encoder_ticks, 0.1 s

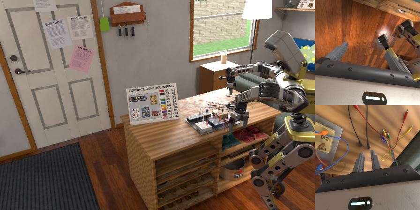R joints 70 71 -72 109 76 -104 43, 379 -391 160, -11 -25 -96, -10 -96 26, 20. L joints -49 137 40 130 -79 58 -154, 331 190 170, 0 0 -100, -72 -70 0, 110. Torso joints 360. Base. Camera 426 1515 990, 28 -85 -45, -96 -28 -5
2842,2856,1226,3290,2909,861,2533,20,1487,3608,2501,3531,1154,2704,291,110,360,0,0,2048

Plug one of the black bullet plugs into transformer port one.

2831,2815,1217,3200,2961,827,2467,20,1487,3608,2501,3531,1154,2704,291,110,360,0,0,2048
